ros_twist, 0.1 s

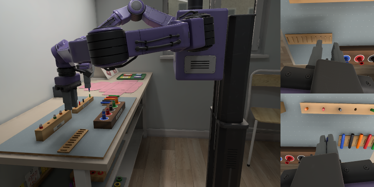R 582 -107 942, 1 0 -100, 19 -98 0, 6. L 538 183 928, 0 0 -100, -22 -98 0, 25. Base. Camera 158 915 1183, 13 -96 -26, -99 -13 -3

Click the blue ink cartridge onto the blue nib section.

right_twist: {linear: {x: -0.126, y: 0.189, z: 0.023}, angular: {x: 0.00, y: 0.00, z: 0.00}}
right_gripper: {position: 0.000}
left_twist: {linear: {x: 0.188, y: 0.119, z: -0.013}, angular: {x: 0.00, y: 0.00, z: 0.00}}
left_gripper: {position: 0.025}
cmd_vel: {linear: {x: 0.000, y: 0.000}, angular: {z: 0.00}}
